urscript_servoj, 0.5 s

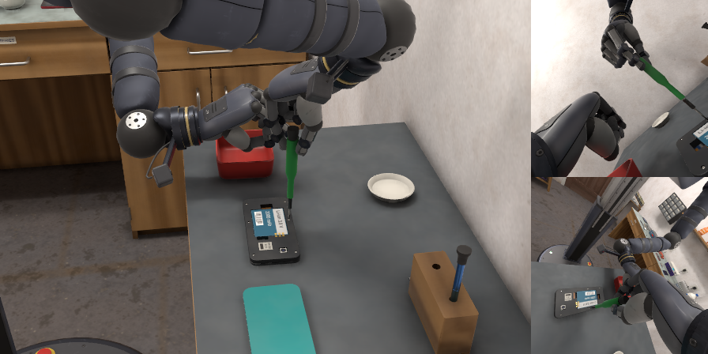R joints 71 23 -96 65 120 -79 -120, 491 -82 1017, 3 14 -99, -87 49 5, 0, tips 15 38 124, 18 62 125, 7 45 62, -10 43 56, -22 42 51. L joints 20 12 -85 74 -76 -87 106, 481 35 961, 84 22 -49, -51 4 -86, 0, tips 21 -44 81, 17 -48 124, 6 -44 74, -10 -40 66, -23 -38 60. Torso joints 920. Base. Camera 509 -868 1489, -6 83 -56, 100 7 -1
servoj([1.2357, 0.4072, -1.6829, 1.1303, 2.1011, -1.3758, -2.0987]) # right
rq_move(254) # right
set_thumb([0.015, 0.038, 0.124]) # right
set_index([0.018, 0.062, 0.125]) # right
set_middle([0.007, 0.045, 0.062]) # right
set_ring([-0.010, 0.043, 0.056]) # right
set_little([-0.022, 0.042, 0.051]) # right
servoj([0.3409, 0.2114, -1.4750, 1.2988, -1.3350, -1.5132, 1.8498]) # left
rq_move(255) # left
set_thumb([0.021, -0.044, 0.081]) # left
set_index([0.017, -0.048, 0.124]) # left
set_middle([0.006, -0.044, 0.074]) # left
set_ring([-0.010, -0.040, 0.066]) # left
set_little([-0.023, -0.038, 0.060]) # left
set_torso([0.920])
set_base([0.000, 0.000, 0.0000])

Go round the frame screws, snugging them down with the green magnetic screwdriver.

servoj([1.2067, 0.4915, -1.6603, 1.2332, 2.0923, -1.2332, -1.9358]) # right
rq_move(255) # right
set_thumb([0.021, 0.060, 0.115]) # right
set_index([0.019, 0.042, 0.117]) # right
set_ring([-0.011, 0.042, 0.056]) # right
servoj([0.3422, 0.2112, -1.4741, 1.2976, -1.3332, -1.5110, 1.8503]) # left
set_index([0.017, -0.048, 0.125]) # left
set_middle([0.006, -0.044, 0.075]) # left
set_base([0.000, 0.000, -0.0002])
